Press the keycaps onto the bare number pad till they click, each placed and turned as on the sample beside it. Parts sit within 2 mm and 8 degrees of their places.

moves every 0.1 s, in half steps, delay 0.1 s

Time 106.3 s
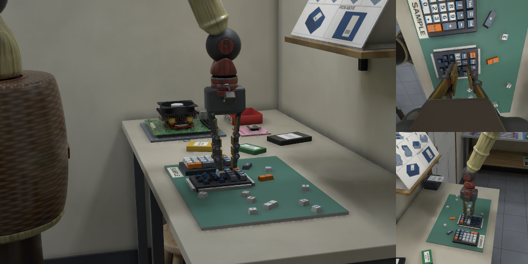C513 R511602619500600500599500513024e460441614

R592498409500566500500
R594498403500574500500
R592496403498578499500
R586496409499580497500
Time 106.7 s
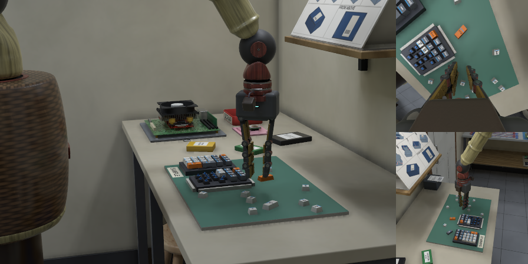C513 R531602600499600501594501466024e467448603

R576502420499576497500
R565506433499570497500
R551514450498556499500
R538520462498542499500
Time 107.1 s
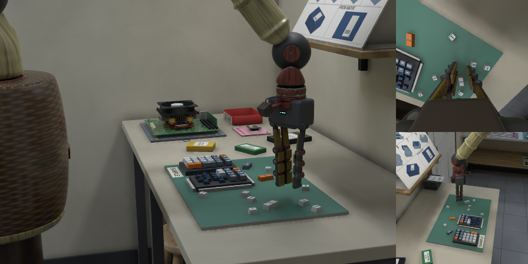C513 R546603584500600501564501423024e473457593

R523526476499524497500
R513524486499512497500
R506516496
R500510500
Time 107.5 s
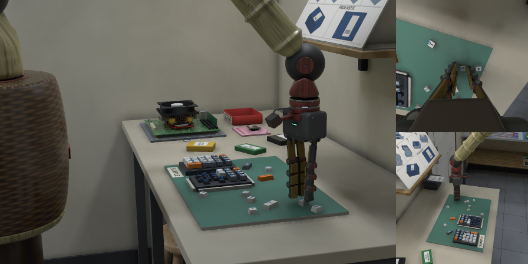C513 R551609579500600500551500414024e476465590

hold
hold
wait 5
R497496503
hold
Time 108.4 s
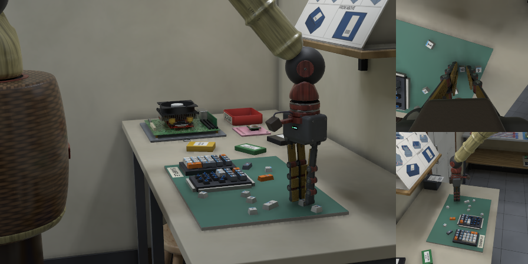C513 R551610579500600500551500414024e477467590

R497496503
hold
hold
R497496501500500500489
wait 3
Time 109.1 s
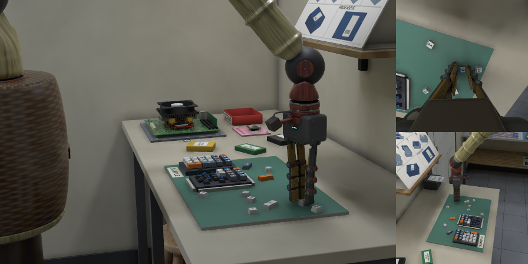C513 R551610580500600500551500414024e477467590

hold
hold
hold
hold
R495490502500498500500
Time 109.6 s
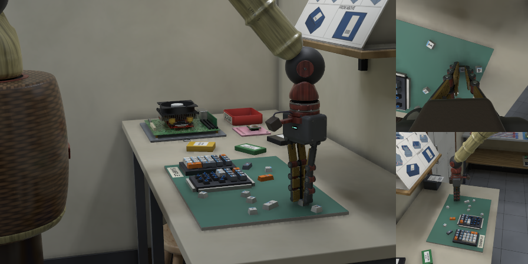C513 R551610580500600500551500414015e477467590

R489480507500496500500
R473466523500484500500
R450454546501468498500
R424456569500450500500
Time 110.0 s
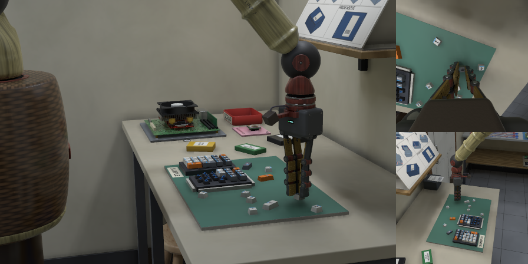C513 R546605584500600500561500421015e473459592

R406466584500434500500
R399480592499422502500
R399490592499416502500
R405498586499416502500
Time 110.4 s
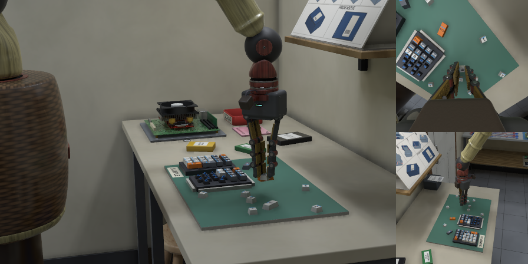C513 R529601600501600500589499454015e467448600

R415500577502418501500
R430498563502428501500
R443498548501442503500
R459500533499460502500
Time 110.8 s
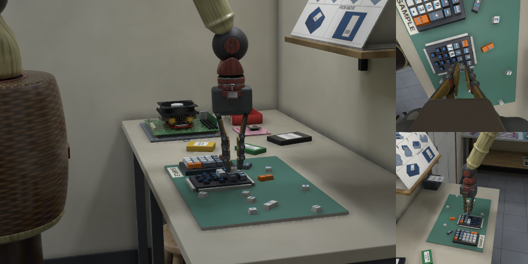C513 R513601615501600500600499507015e461441609

R474504521500478500500
R488504511502490501500
R492504504
hold
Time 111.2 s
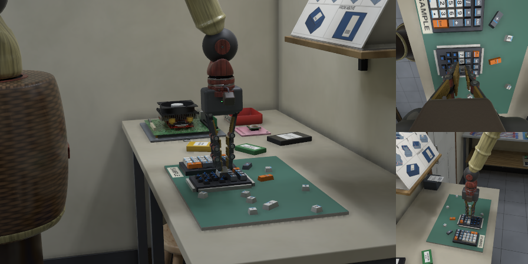C513 R509602619500600500597500523015e459440613

hold
hold
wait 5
R499498497
hold
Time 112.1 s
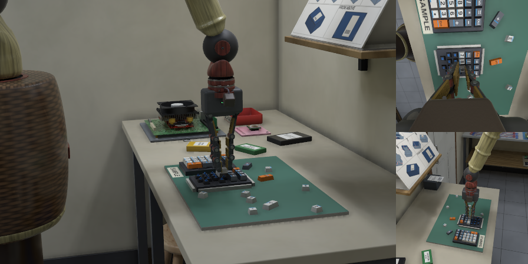C513 R508602619500600500597500522015e460441613

hold
hold
R498500499
R498502499
R498506499
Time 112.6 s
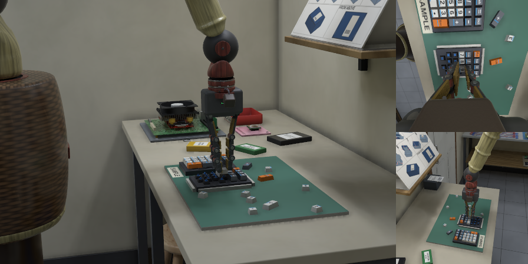C513 R508603618500600500597500522015e460441613

R500508500
R498508499
R498506499
hold
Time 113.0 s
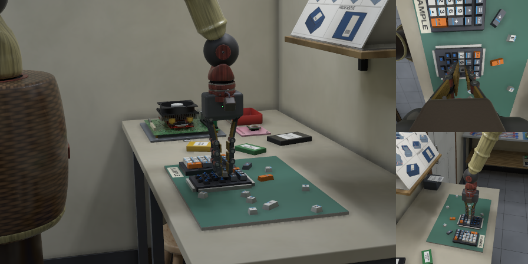C513 R509605618500600500597500522015e461443613

hold
hold
R498498499500502500505
hold
hold
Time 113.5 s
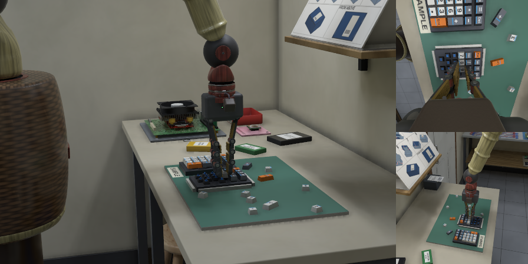C513 R509605618500600500598500522015e461443613

hold
R498498499
hold
R498496499
R498492499
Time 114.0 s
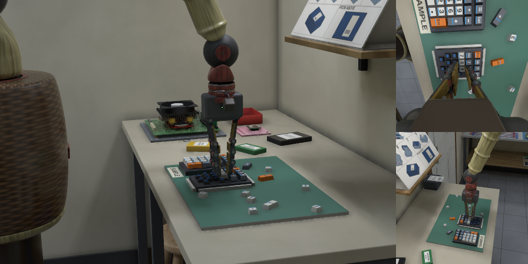C513 R509605618500600500598500522020e461443613

R498490499
hold
hold
hold
R498496499500500500480
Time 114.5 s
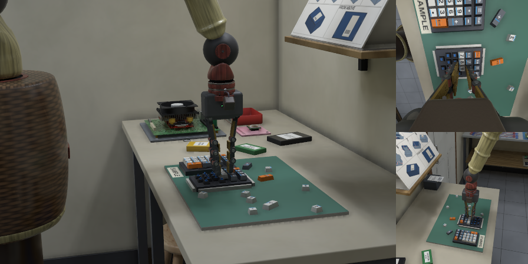C513 R508604618500600500598500522020e461442613

hold
hold
hold
hold
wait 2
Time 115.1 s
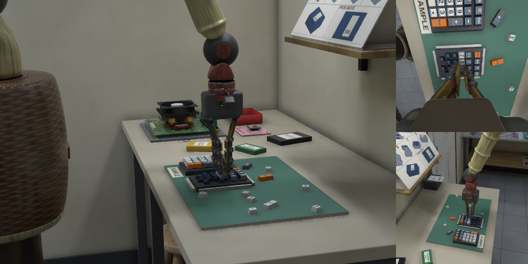C513 R508604618500600500598500522004e460442613

hold
R498500499
R499506497
R499512497
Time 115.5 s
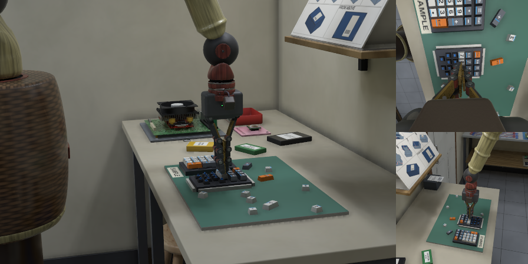C513 R508604618500600500598500522000e461442613

R498518499
R498518499
R498522499
R498526499
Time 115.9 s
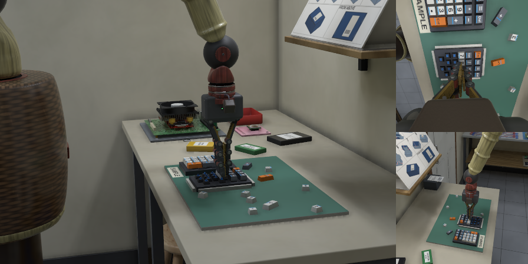C513 R509606618500600500598500522000e462444613

hold
hold
hold
R498514499499500497518
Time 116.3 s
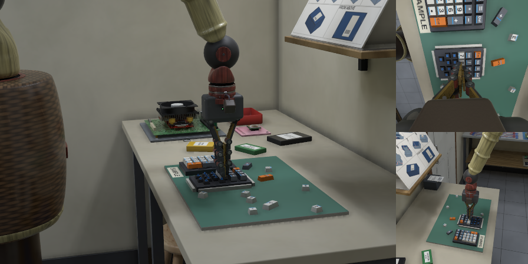C513 R509606618499600500598501522000e462444613

R498502499
R498486499
R501472504501502498500
R509472529501510498500
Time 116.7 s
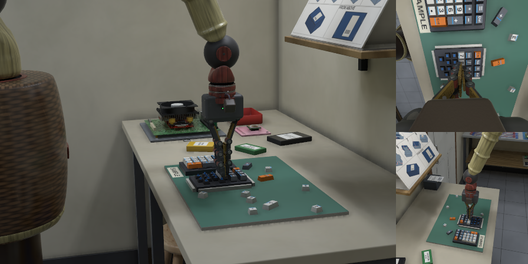C513 R509605619500600500598500522007e461442613

R522480560500522500500
R543492597500538500500
R559498619500552500500
R558504621500556500500
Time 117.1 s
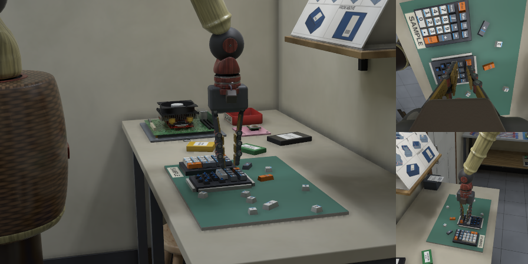C513 R516602633500600500600500502024e462445624

R549508603501554498500
R532514572503542499500
R521518545503528499500
R508524520
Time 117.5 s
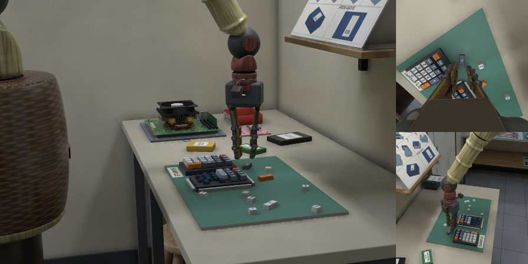C513 R524604651500600499596500471024e464451632

R504524506
R501520498
R499510497
R497504497
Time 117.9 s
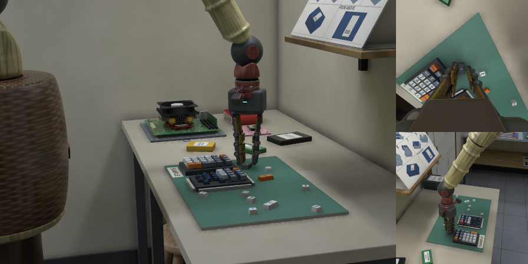C513 R526610654500600500594500466024e466456634

hold
hold
hold
hold
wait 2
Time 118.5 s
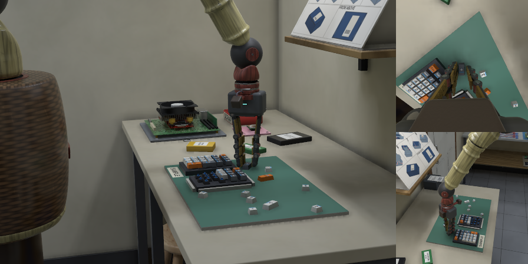C513 R526610654500600500594500466024e466456634

R499496497
hold
hold
R499496497500500500489
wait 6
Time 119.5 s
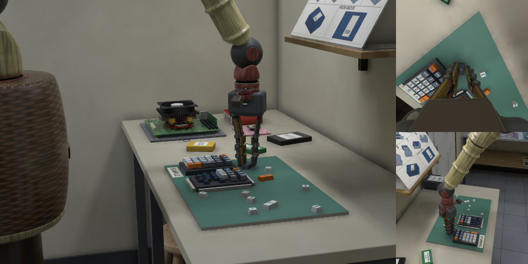C513 R526610654500600500594500466015e466456634

hold
R499492497
R499480497
R493466483501508498500
R482456460501520498500
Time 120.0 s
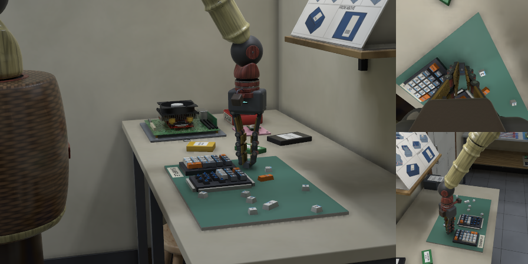C513 R526608654500600500594500466015e466455634

R468456428500540500500
R456466400502558501500
R447482383501574503500
R446492378499584502500
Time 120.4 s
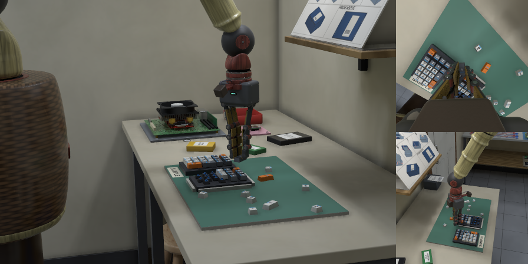C513 R518601635501600501574500432015e461444622

R453496391499582502500
R459498410500574500500
R469502435498558499500
R479504457497536501500
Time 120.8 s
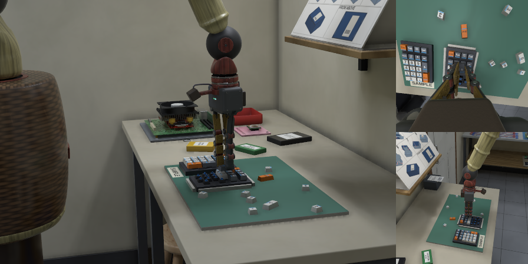C513 R509601616501600501530501405015e459440611

R487504477497518501500
R495504490
R497502497
hold
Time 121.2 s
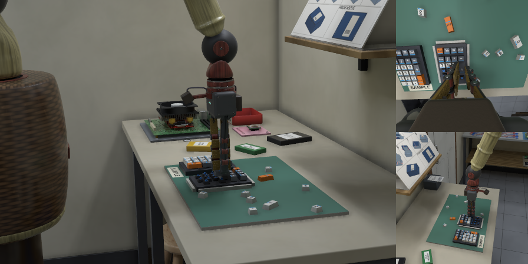C513 R508602613500600500522500402015e459440609

hold
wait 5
R497498501
hold
hold
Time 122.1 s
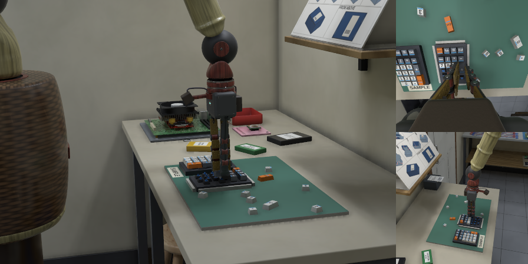C513 R508603613500600500522500402015e459440610

hold
R497498501
R497502501
R497506501
R500508500
R500508500
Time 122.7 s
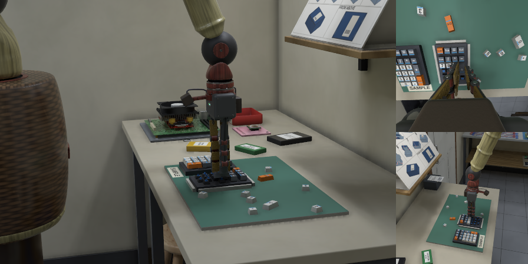C513 R508604613500600500522500402015e460441610

R498504499
R498500499
R498498499
hold
hold
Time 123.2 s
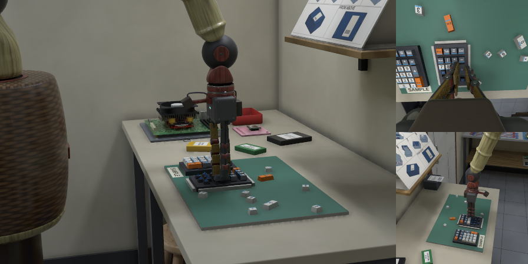C513 R508605613500600500522500402015e461442610

R498498499500500500506
hold
hold
hold
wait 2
